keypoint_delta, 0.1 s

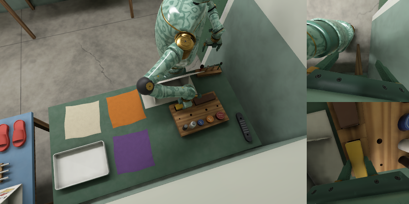R 204 1118 452, 0 100 1, 33 1 -94, 37. L 471 1153 965, 0 100 0, 100 0 5, 110. Base. Camera 2000, 0 92 39, 100 0 0

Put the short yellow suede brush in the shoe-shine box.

R499505500503501493497501507 L500500500 B500500500
